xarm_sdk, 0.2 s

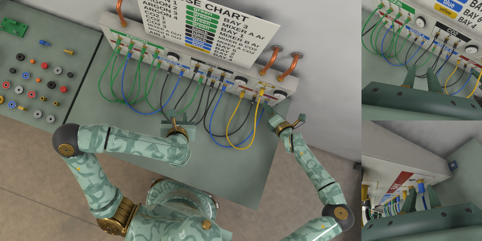R 675 -166 913, 64 54 -54, 1 -71 -71, 29. L 469 166 1128, 61 19 -77, 30 -95 1, 28. Base. Camera 313 105 2072, 15 5 -99, 35 -94 0
right.set_servo_cartesian([675.0, -166.5, 912.7, -127.3, -27.3, -30.6])
right.set_gripper_position(221)
left.set_servo_cartesian([468.6, 165.6, 1127.5, 179.6, -39.7, 17.6])
left.set_gripper_position(213)
base.move(0.0, 0.0, 0.0)

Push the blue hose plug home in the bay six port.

right.set_servo_cartesian([683.4, -164.6, 910.0, -127.3, -27.4, -30.7])
left.set_servo_cartesian([468.8, 165.8, 1127.6, 179.6, -39.7, 17.6])
